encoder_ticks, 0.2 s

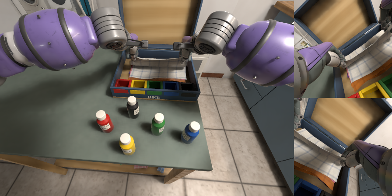R joints 108 39 -75 104 38 -74 62, 632 -101 87, 19 1 -98, 98 6 19, 0, tips 15 48 123, 21 62 125, 4 62 125, -12 56 121. L joints 113 40 -81 106 39 -73 68, 623 99 92, 19 -1 -98, -98 4 -19, 0, tips 15 -49 124, 21 -60 126, 4 -59 125, -12 -52 120. Torso joints 322. Base. Head 5 52. Camera 189 7 396, 61 5 -79, 9 -100 0
3274,2487,1199,3228,2476,1210,2756,0,15,48,123,21,62,125,4,62,125,-12,56,121,3334,2500,1126,3256,2495,1213,2823,0,15,-49,124,21,-60,126,4,-59,125,-12,-52,120,322,0,0,2048,2105,2639

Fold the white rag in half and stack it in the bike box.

3274,2486,1199,3227,2478,1211,2755,0,16,60,118,21,53,122,4,59,124,-12,56,121,3334,2500,1126,3255,2496,1214,2823,0,17,-65,117,20,-48,122,4,-55,123,-12,-52,120,322,0,0,2048,2106,2639
